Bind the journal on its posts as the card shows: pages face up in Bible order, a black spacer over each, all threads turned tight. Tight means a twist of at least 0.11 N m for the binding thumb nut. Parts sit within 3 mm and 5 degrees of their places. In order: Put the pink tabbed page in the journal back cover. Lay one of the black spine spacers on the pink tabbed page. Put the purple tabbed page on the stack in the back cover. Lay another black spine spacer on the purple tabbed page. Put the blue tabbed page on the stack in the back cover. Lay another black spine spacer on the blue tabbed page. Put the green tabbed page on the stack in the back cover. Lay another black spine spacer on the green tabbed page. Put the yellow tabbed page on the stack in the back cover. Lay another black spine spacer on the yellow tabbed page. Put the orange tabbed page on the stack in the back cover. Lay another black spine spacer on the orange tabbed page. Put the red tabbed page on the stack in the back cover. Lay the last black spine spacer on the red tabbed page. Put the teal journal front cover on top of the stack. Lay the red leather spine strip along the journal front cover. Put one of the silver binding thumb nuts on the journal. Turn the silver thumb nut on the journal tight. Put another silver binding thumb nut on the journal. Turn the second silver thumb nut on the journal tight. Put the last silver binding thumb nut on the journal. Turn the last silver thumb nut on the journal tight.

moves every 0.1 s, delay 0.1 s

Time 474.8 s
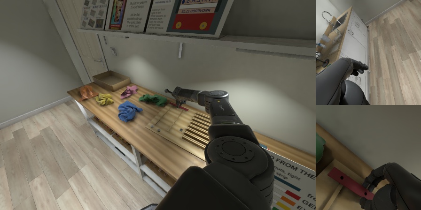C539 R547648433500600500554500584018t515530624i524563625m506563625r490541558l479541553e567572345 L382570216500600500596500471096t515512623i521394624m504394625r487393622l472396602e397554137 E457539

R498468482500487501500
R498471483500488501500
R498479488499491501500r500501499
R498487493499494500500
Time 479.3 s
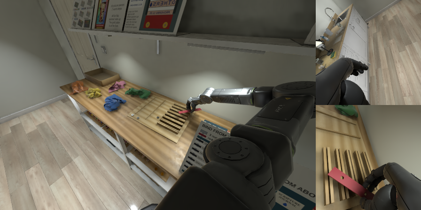C538 R561631397499600500471500596018t515530624i524563625m506563625r490542556l478542551e605546315 L381570216500600500596500471096t515512623i521394624m504394625r487393622l472396602e397554137 E457539

R515497473500480500500e513496475
R516497474500480499500e513503475
R514498474500480499500
R513499474500480500500
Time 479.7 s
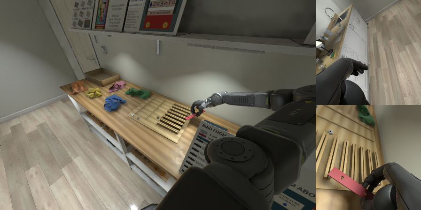C538 R568630386500600500447500585018t515530624i524563625m506563625r490542556l478542551e610544305 L381570216500600500596500471096t515512623i521394624m504394625r487393622l472396602e397554137 E457539

R513499476500481500500
R512502478500482500500
R509509483500485500500
R506516487499488500500
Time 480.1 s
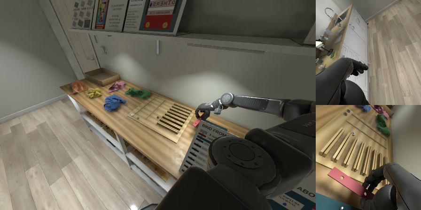C538 R574630376500600501427499568018t515530624i524563625m506563625r490542556l478542551e615550295 L381570216500600500596500471096t515512623i521394624m504394625r487393622l472396602e396554138 E457539

R503517493
R501513498499497499500
R500507500
hold
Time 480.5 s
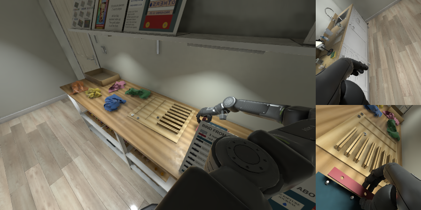C538 R576637373500600500419500559018t515530624i524563625m506563625r490542556l478542551e615554295 L381570216500600500596500471096t515512623i521394624m504394625r487393622l472396602e396554137 E457539

hold
Rt502512497i498494499r500501499
hold
R499499499501500500500
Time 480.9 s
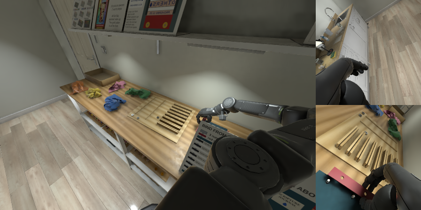C538 R576637373500600500419500559018t515530624i524563625m506563625r490542556l478542551e615554295 L381570216500600500596500471096t515512623i521394624m504394625r487393622l472396602e396554137 E457539

R499500496501500501500
R499501491502499501500
R499501488503499502500
R499501487503499502500
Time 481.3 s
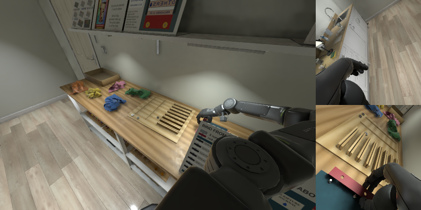C538 R576637371499600501419499559018t516530624i523563626m506562625r490543556l478542551e616555292 L381570216500600500596500471096t515512623i521394624m504394625r487393622l472396602e396554137 E457539

R499500491
R499500495
R498500498
R498501500500500500500
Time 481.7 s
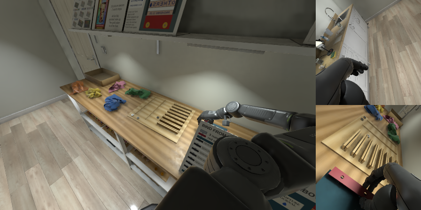C538 R576638367497600504419495558018t516530624i523563626m506562625r490543556l478542551e617556288 L381570216500600500596500471096t515512623i521394624m504394625r487393622l472396602e396554138 E457539

R499501500
R500502500t500512497
R500502500
R499502501
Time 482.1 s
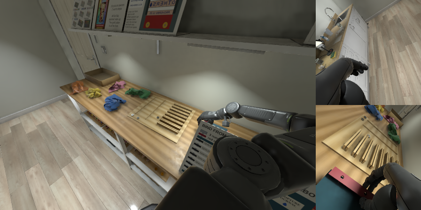C538 R576639367497600504419495558018t516530624i523563626m506562625r490543556l478542551e617556288 L381570216500600500596500471096t515512623i521394624m504394625r487393622l472396602e396554138 E457539

R498502501
R498502501
R499502500
R499501500
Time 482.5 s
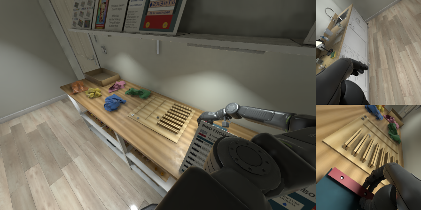C538 R576640367497600504419495558018t515530624i523563626m506562625r490543556l478542551e617557288 L381570216500600500596500471096t515512623i521394624m504394625r487393622l472396602e396554138 E457539

hold
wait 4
R498499501
hold
hold
